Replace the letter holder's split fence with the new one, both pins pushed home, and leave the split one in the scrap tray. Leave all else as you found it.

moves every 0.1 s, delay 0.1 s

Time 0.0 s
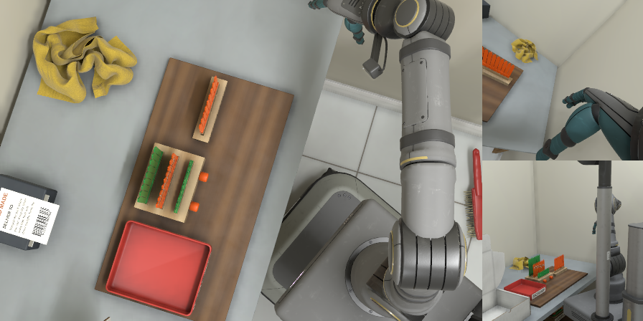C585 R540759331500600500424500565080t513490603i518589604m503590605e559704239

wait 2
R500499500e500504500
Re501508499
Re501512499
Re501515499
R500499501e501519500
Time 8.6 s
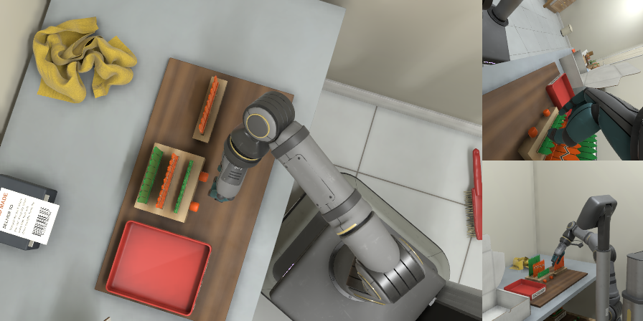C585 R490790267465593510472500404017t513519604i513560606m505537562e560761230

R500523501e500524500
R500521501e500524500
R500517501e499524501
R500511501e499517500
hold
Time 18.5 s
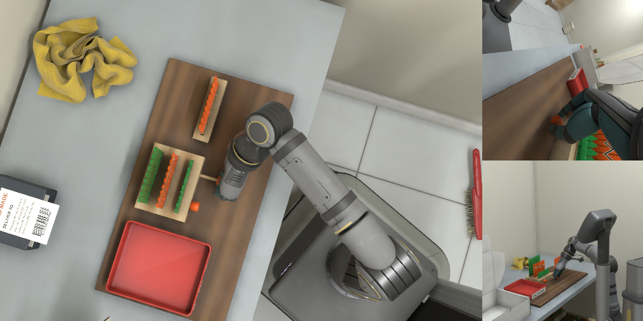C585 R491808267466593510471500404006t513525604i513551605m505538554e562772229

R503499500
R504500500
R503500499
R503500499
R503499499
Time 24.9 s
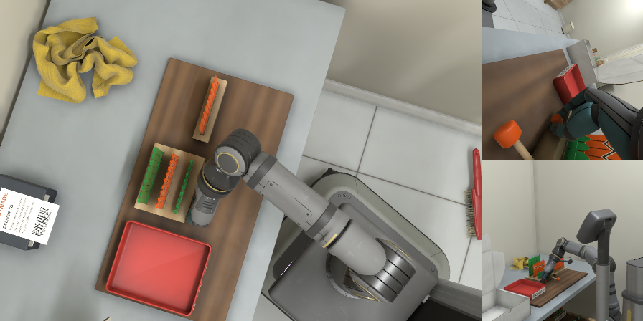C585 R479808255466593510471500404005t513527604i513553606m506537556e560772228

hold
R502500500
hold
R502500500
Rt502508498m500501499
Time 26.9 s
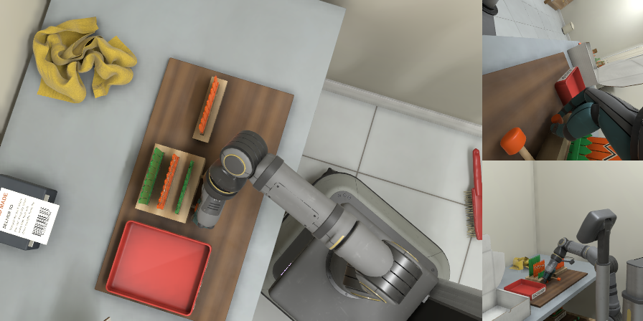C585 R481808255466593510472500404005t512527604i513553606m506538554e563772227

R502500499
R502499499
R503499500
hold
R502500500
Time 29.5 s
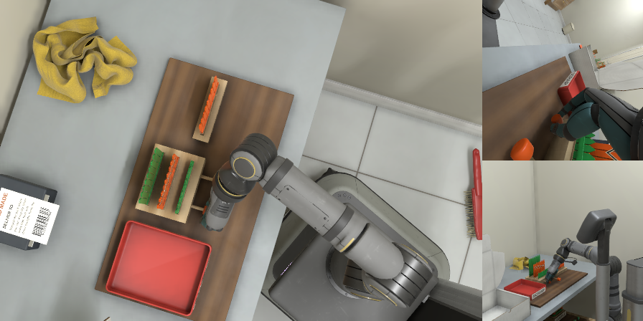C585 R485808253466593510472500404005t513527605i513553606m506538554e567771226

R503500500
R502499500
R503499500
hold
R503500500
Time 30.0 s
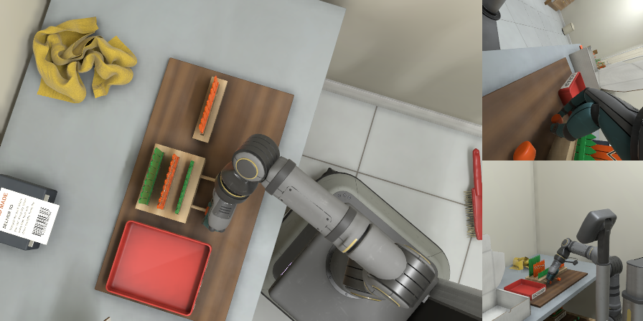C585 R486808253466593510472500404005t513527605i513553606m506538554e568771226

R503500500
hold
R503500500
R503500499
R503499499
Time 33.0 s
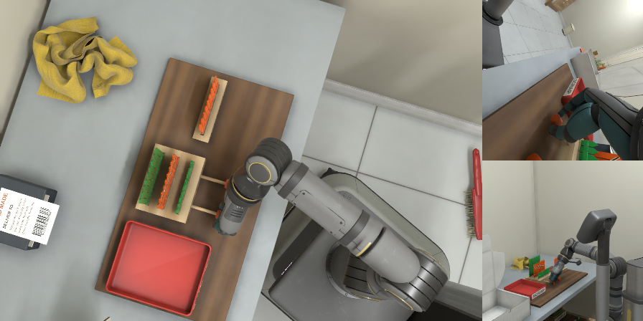C585 R491806252466593510472500404014t512521605i513559606m506538554e572771225

R500463501t501499500m500500505
R500476500m500500505
hold
hold
R500500501
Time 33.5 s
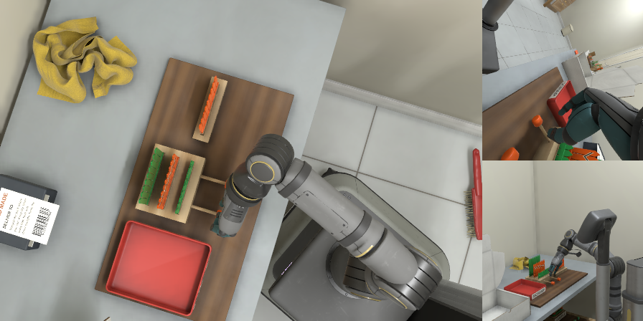C585 R491796252466593510472500404017t513519605i513560606m506537562e570771225

hold
Rt500498500i500502499m499500501
Rt500487501i500515499m499502507
Rt499469497i501533494m498522529
Rt500457488i502540489m498555533
Rt499462485i504533487m498569521
Rt500476486i504522488m500553504
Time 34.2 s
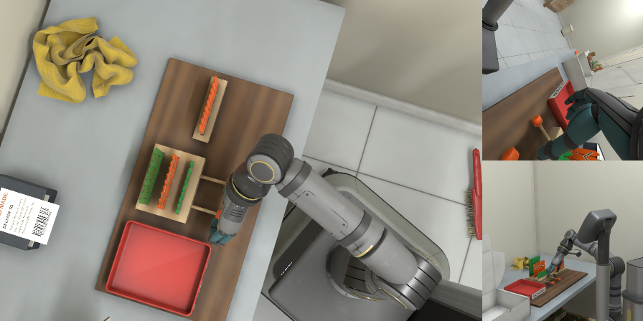C585 R491796252466593510472500404080t512479598i514599597m503580598e570771225

Rt500489491m501528494
Ri502505496m501511495
hold
R499497502498503500500t500504503i501496503m500498502
R497493504496509500500t500502501i500498501m500498501
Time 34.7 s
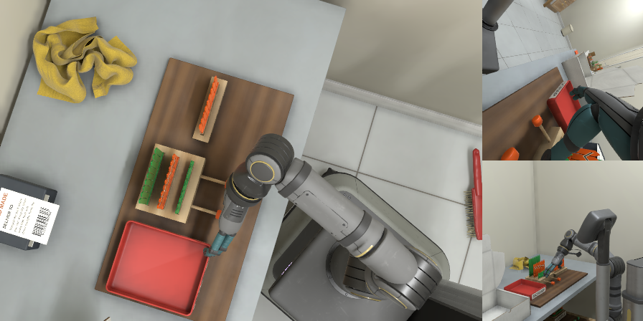C585 R491795252466593510471499404080t512469590i518609590m504609592e570771225

R495489506495515501500t500501501i500499501
R493488506494517502500t500503503i500496503m500496504
R493488506494518502500t500508507i500491508m500490508
R493488506494518502500t500511508i500489508m500489508
R494487507494518502500t500509506i500488508m500488508
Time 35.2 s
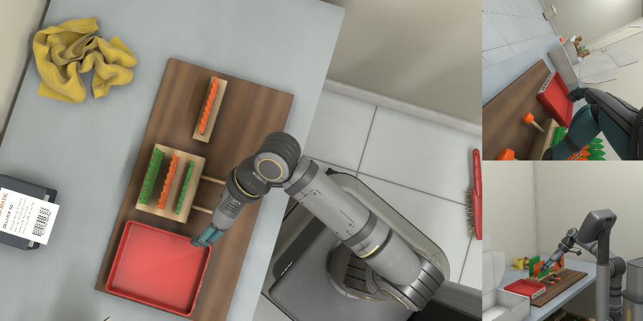C585 R488790254467594510447491416080t512477596i518601597m504600599e572771225

R494487507494517502500t500507504i500493504m500495503
R493488507493517502500t500505502i500491505m500492504
R493489506493517502500t500504502i500495503
R493489506494517502500t500506503i500491504m500490502
R493489506494517502500t500506503i500490502m500490501
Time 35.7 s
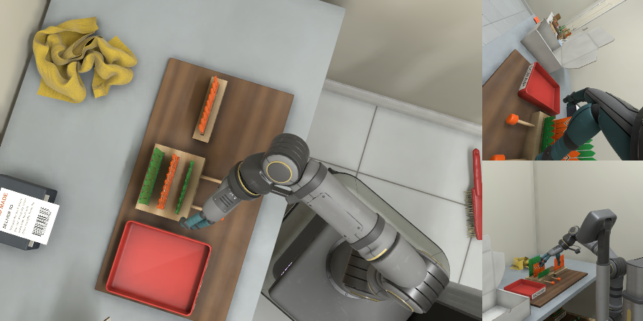C585 R485785257467594510427481435080t512486601i518590604m504588605e574771224

R493489506494518502500t500509503i500488501m500488500
R493490506494518502500t500512502i500491500m500495500
R493491506494518502500i500490500m500493500
R492492506494517502500t500509500i500495500m500495500
R491492507494517502500t500511500i500496500m500490500
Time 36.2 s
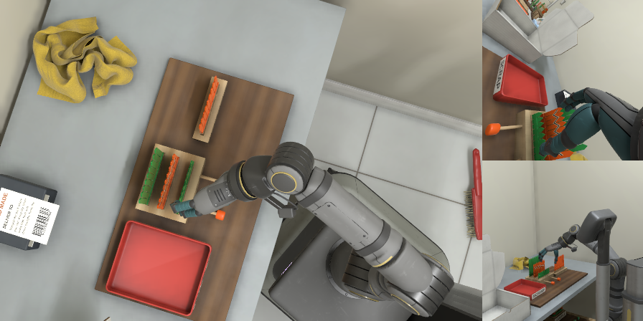C585 R482780259467594510412474460062t512500605i518573606m504576605e576772222

R490492507494517502500t500511500i500496500m500495500
R489493507494517502500t500511500i500496500m500495500
R488494507494517502500t500503500i500496500m500495500
R487496508494517502500t500503500i500496500
R486497508494517502500t500503500i500495500m500495500
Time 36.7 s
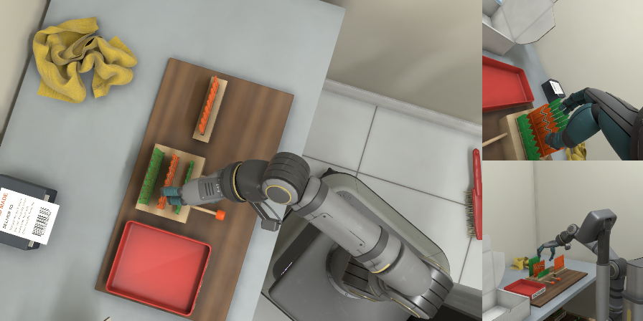C585 R477778262468594509406469488044t512511605i518568606m504567605e575771222

R486498507494517502500t500509500i500490500m500495500
R486498507494517502500t500509500i500495500m500495500
R486499507494517502500t500510500i500494500m500491500
R486499507494517502500t500504500i500494500m500495500
R489499506495515502500t500505500m500495500
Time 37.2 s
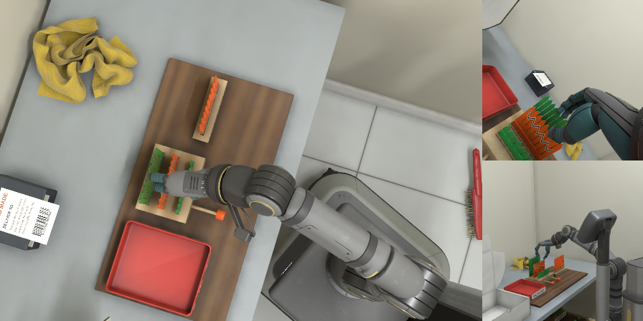C585 R470777265468594509407467517024t512522605i518559606m504558605e572771222

R493499504497510502500t500501500i500498500m500499500
R496500503499505501500t501506498i500497499m500497499
Rt500501500m499499500
R499500501500501500500t501505499i500496499m500498500
Rt500506499i500495499m500498500
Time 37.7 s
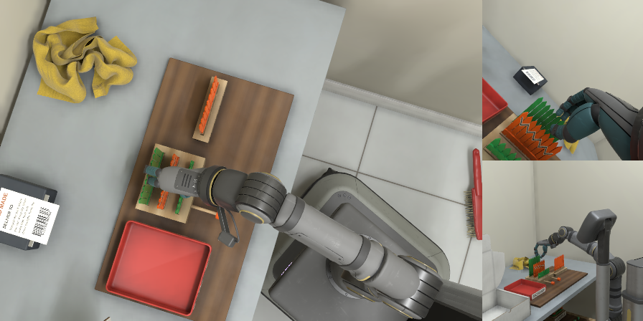C585 R468777266467594510410466527016t513525604i518554605m503556605e571771222

Rt500499500i500501500m500499500
Ri500502501m500499500
hold
hold
R500510502
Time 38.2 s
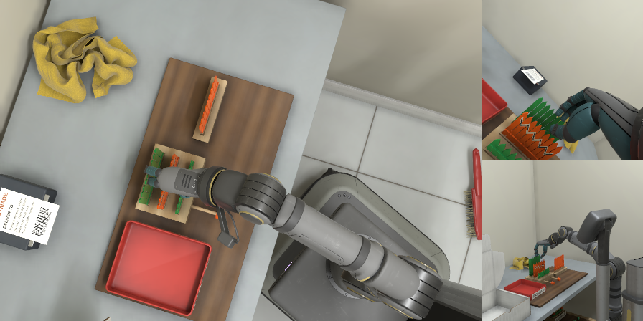C585 R468777266467594510410466527016t513525604i518554605m504554605e571771221

R499519502
R499523502
R499521501
R499519501
R499517501
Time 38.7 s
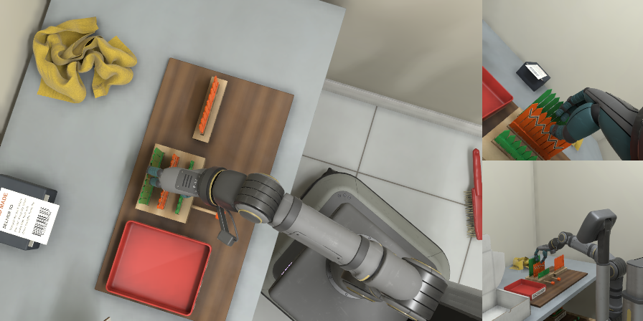C585 R468786266467594510410466527017t513525604i518554606m504554605e573771220

R500511501
hold
hold
Rt500502500i500496500m500497500
Rt500504500i500494500m500495500
Ri500494500
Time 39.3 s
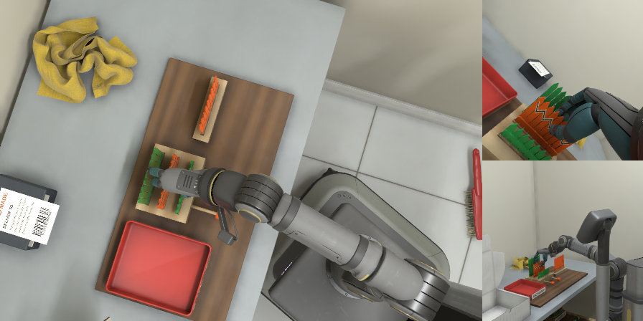C585 R468788266467594510410466527014t513525604i518553606m504553605e574771220

Rt500504500i500494500m500495500
Rt500504500i500494500m500495500
Ri500494500m500495500
Rt500504500i500495499m500495500
Rt500504500m500496500
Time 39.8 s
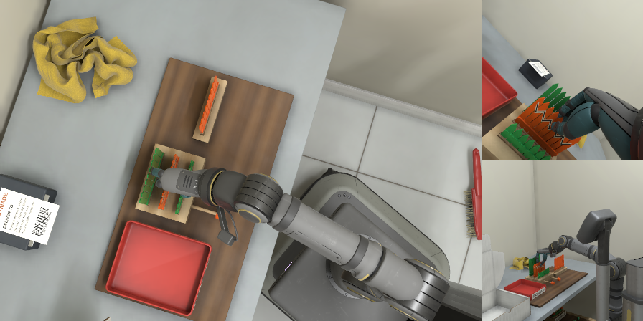C585 R468788266467594510410466527002t513530604i518545606m504545605e574771220

Rt500506498i500494498m500499499
Rt501513495i499491496m500497497
Rt502518492i498487494m500495496
hold
Rt502517493i500486495m500494498
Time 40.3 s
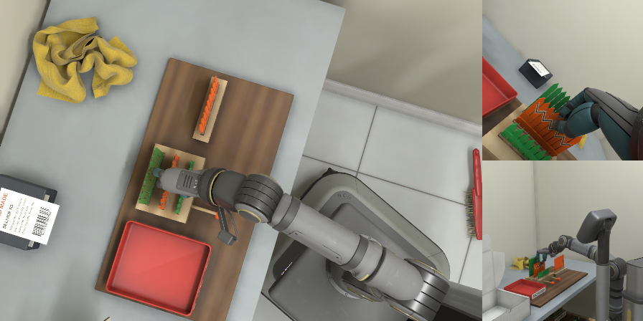C585 R468789266467594510410466527000t512533604i514543605m503544605e574771220

hold
Rm501494497
hold
R499498501
R499490501
R500482501
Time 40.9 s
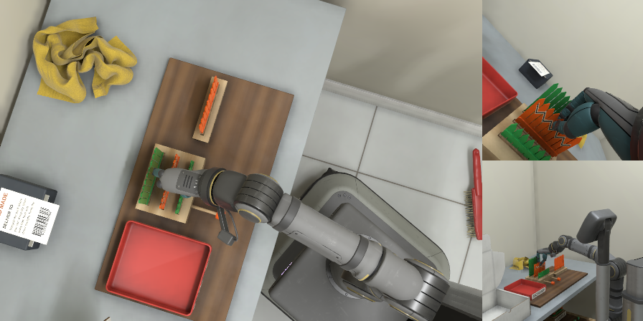C585 R467788266468594510410466527000t512532604i514542605m504543605e573771220

R500476500
R499476498
R495481486500500503500
R492487472501500505500t502518492m500496498
R489493458502500507500
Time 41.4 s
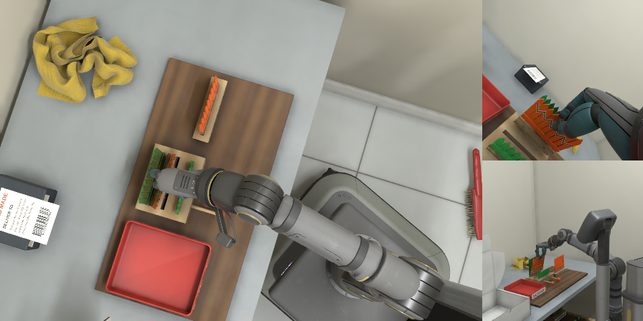C585 R466779263466594510410465527000t512532604i514542605m504543604e572771220

R487497450503500508500
R486501446503500509500
R488504445503500511500
R491508445504500514500
R494511448505500515500
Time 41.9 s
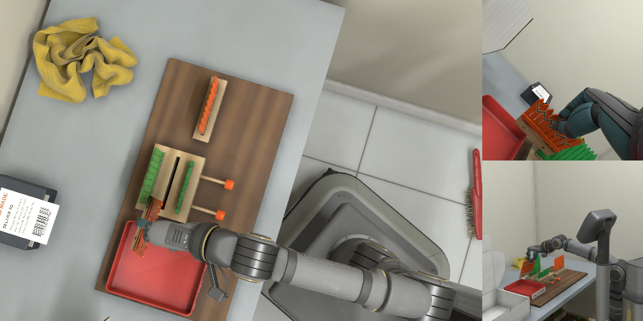C585 R461778240453587514417451525000t512532604i514542605m504543604e580773213

R497509462503500512500i502486494m500497499
R498506479502499507500
Re503502498
R500501498i500488495m500496498
hold
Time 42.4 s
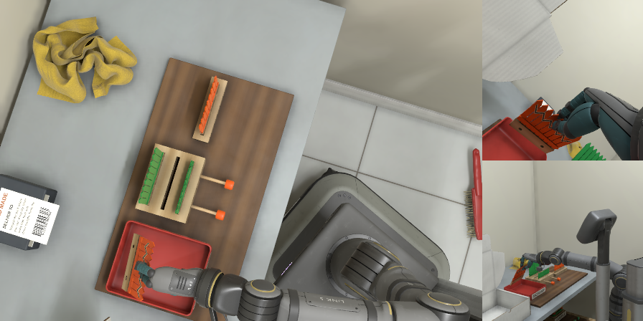C585 R459781227441579517424438522000t512532604i517542605m504544605e584775207

hold
hold
hold
Re501498507
Re502497513
Re502497517
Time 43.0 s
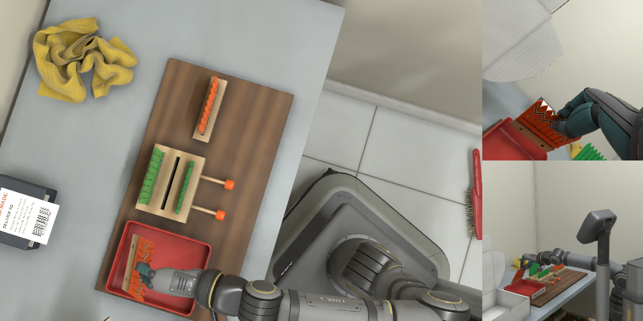C585 R460781226441579517424439522000t512532604i517542605m503544605e585775209

Re502497518
Re501497519
R500500502500501500500e501497519
Re500498519
R500499501e500499520
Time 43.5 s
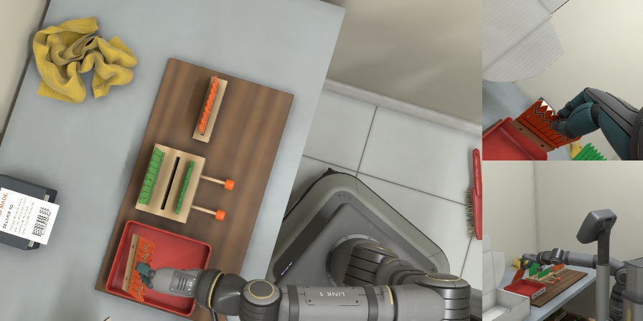C585 R460781227441579518424439523000t512532604i517542605m503544605e585773217

Re499499520
R500501501e499500519
R500510502500500501500e502500511
R500520502500501502500e504501501
R501526502500501503500i499490495m500495497
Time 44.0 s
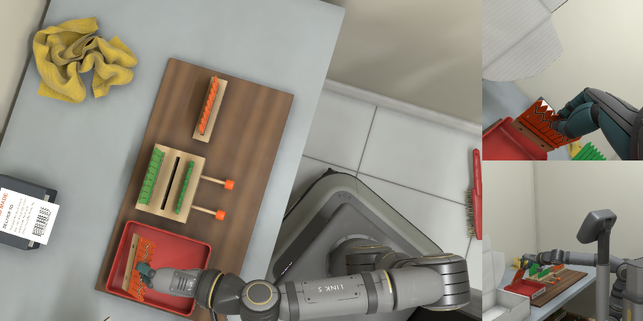C585 R460783227441579518425438523000t512532604i517542605m503544605e585773224

R502528502501501503500
R506525500501500503500
R510520498501500504500i501486494m501496498
R513517496
R514516496
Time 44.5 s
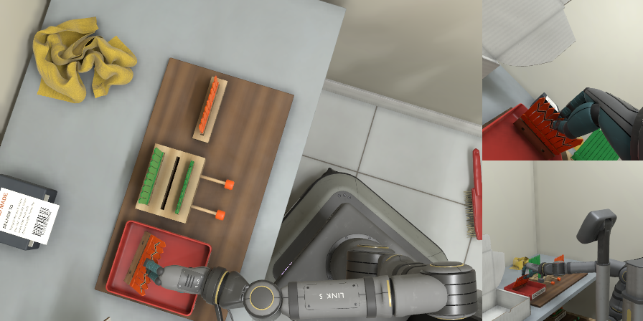C585 R462794227437575520429434523000t512533604i517543605m503543605e590775218

R513517496500500500500i497491496
R511517497i496494497
R509516498
R507514499500500500500t502515494i499492497m500496498e506503499
R504510500t501506498i500497499m500498499e504501502
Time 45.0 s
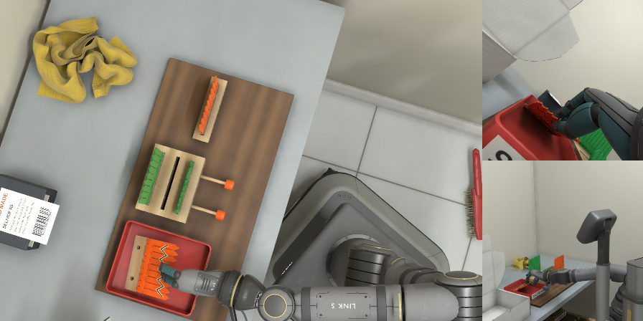C585 R468801225436574520429433522000t512532604i517543605m504544605e595777215

Rt501500500i501500500m500499500
R500502501t500499500i501501500m500501500
Rt500499500i501501500m500502500
Ri500502500m500503500
Rt500496499i500506499m500506500
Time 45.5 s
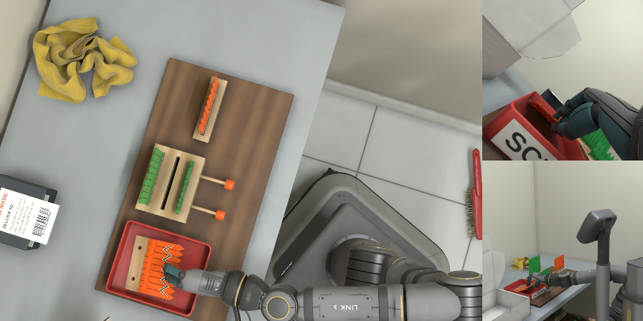C585 R468803225436574520429433522004t512528604i519544606m503546605e596777216

Rt500491499i501514498m500510500
Rt501491500i499513499
Rt501494500i499508500
hold
hold
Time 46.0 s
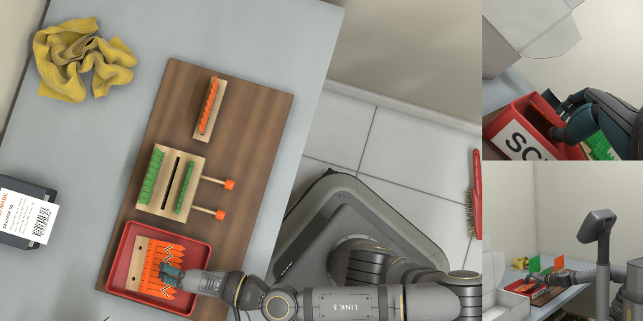C585 R468803225436574520429433522024t513520604i518557605m503556605e596777216

Rm500501500
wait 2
R506500499e506503506
R511498497e511505512
R512486496e513505516
R509473499e509503517
